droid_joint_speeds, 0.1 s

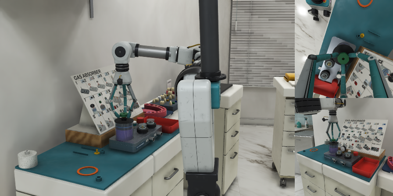R joints 54 95 -45 98 -87 96 -153, 394 -536 166, 0 0 -100, 92 -39 0, 34, tips 0 -26 199, 19 13 199, -20 9 200. Torso joints 324. Base. Camera -52 1100 665, 19 -95 -24, -98 -20 -1

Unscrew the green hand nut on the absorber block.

[-0.01, 0.05, 0.00, 0.08, -0.01, -0.06, -0.08, 0.79, 0.000, 0.000, 0.000, 0.018, 0.011, 0.001, 0.000, 0.000, 0.000, 0.000, 0.000, 0.000, 0.00]
